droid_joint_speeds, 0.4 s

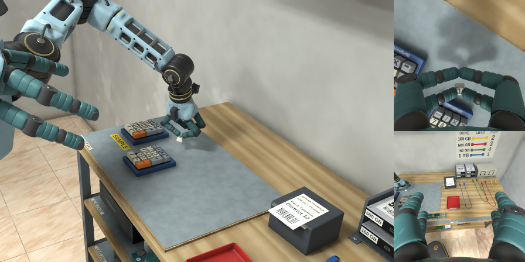R joints 77 36 -29 122 84 -84 112, 430 -33 464, 48 74 -48, 84 -55 -1, 112, tips 19 -66 131, 19 66 131, -19 66 131, -19 -66 131. L joints 56 121 -88 110 -98 57 -4, 220 625 53, -1 23 -97, 100 1 -1, 0, tips 19 6 109, 19 -7 108, -19 -10 109, -19 11 109. Torso joints 715. Base. Camera 805 -400 705, -41 78 -48, 87 49 5

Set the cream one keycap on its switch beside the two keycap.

[0.00, 0.00, 0.00, 0.00, 0.00, 0.00, 0.00, 0.00, 0.000, 0.000, 0.000, 0.000, 0.000, 0.000, 0.000, 0.000, 0.000, 0.000, 0.000, 0.000, -0.04, 0.27, -0.07, 0.42, -0.14, -0.17, -0.14, 1.00, 0.000, 0.000, 0.000, 0.000, 0.000, 0.000, 0.000, 0.000, 0.000, 0.000, 0.000, 0.000, 0.000, 0.000, 0.000, 0.000]
